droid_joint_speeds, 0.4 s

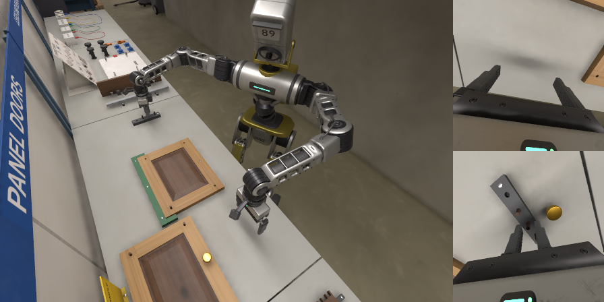R joints 108 108 -113 92 -96 84 -148, 250 -605 46, 0 0 -100, -74 -67 0, 25. L joints 102 25 -113 65 -72 79 8, 565 180 113, 0 0 -100, -46 -89 0, 110. Torso joints 413. Base. Camera 915 278 825, -59 -33 -73, -50 87 1

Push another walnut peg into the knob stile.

[-0.02, -0.01, -0.03, -0.02, 0.01, -0.05, -0.01, 0.77, 0.00, 0.00, 0.00, 0.00, 0.00, 0.00, 0.00, 0.00, 0.000, 0.000, 0.000, 0.000]
